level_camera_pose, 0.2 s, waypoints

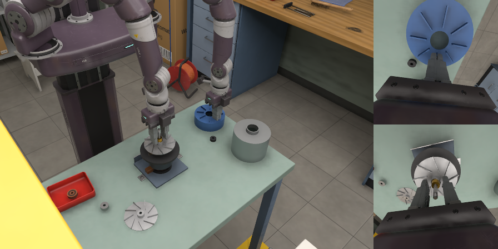R -79 739 779, -1 100 0, 77 1 64, 32. L 132 829 999, 0 100 0, 77 0 64, 1. Base. Camera 886, 1 66 75, 100 -2 0
R480685445499600500577501564032 L533707500500600500577500564001 B500500500

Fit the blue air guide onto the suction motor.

R480678445 L533699500500600500577500564000
